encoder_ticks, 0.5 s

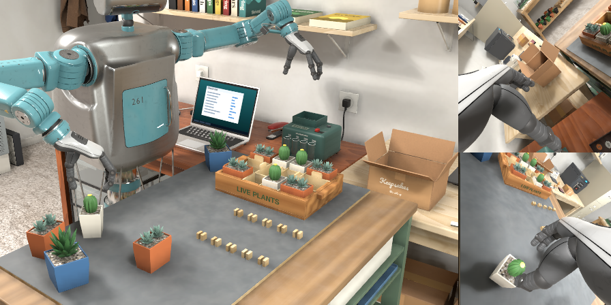R joints 76 101 -71 109 117 -57 -42, 388 -445 146, 0 0 -100, 73 68 0, 62, tips 15 9 125, 21 85 126, 4 85 126. L joints 93 82 -60 114 80 -82 32, 468 400 264, 0 0 -100, -100 0 0, 96, tips 15 12 123, 21 -106 124, 4 -106 125. Torso joints 299. Base. Camera 1350 -1190 695, -55 75 -37, 80 60 1
2910,3194,1241,3287,3379,1399,1569,62,15,9,125,21,85,126,4,85,126,3103,2976,1363,3346,2956,1120,2407,96,15,12,123,21,-106,124,4,-106,125,299,0,0,2048

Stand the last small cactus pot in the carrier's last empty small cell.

2872,3190,1184,3283,3377,1485,1532,62,15,8,125,21,86,126,4,85,126,3102,2976,1363,3346,2956,1121,2407,96,15,12,123,21,-106,124,4,-106,125,299,0,0,2048
